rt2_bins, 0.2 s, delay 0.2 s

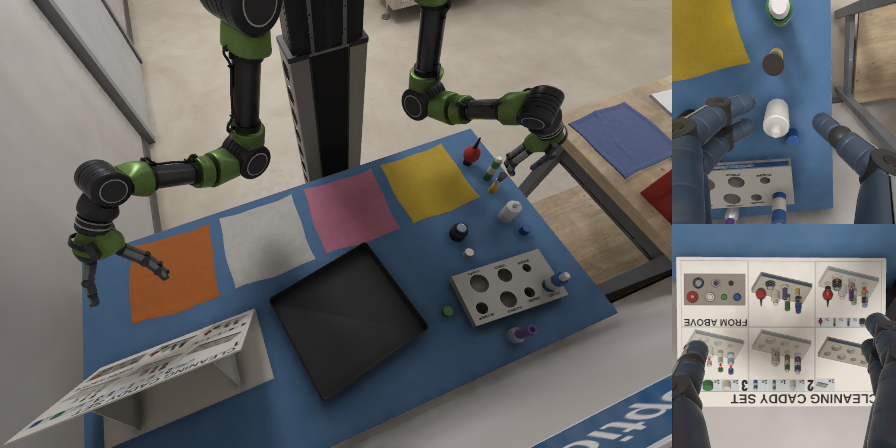R 389 -656 1057, 55 0 -83, -8 100 -5, 126, tips 0 -75 146, 12 74 147, -12 74 147. L 423 397 986, 1 0 -100, 26 97 0, 48, tips 0 33 145, 12 -32 147, -12 -32 147. Base. Camera 765 -294 1738, -44 15 -88, 37 93 -3

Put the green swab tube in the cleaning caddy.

0 128 128 128 128 128 128 0 128 128 128 128 128 128 128 128 128 109 132 124 128 129 134 158 128 128 128 128 128 128 128 128 128 128 128 128
